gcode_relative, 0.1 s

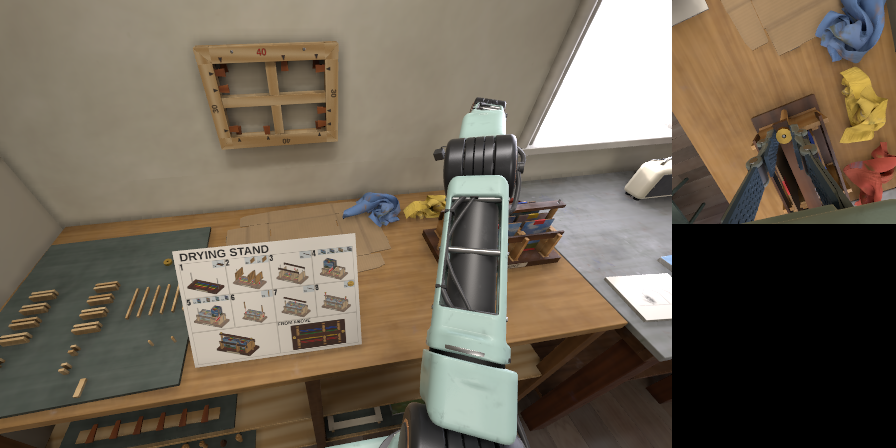R 622 -327 206, 0 0 -100, 99 -11 0, 22. Base. Camera 3 122 747, 74 -11 -67, -15 -99 0

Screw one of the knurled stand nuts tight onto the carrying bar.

G91 G1 X0.0 Y0.0 Z0.0 A0.4 B-0.1 C-12.0 S12.7
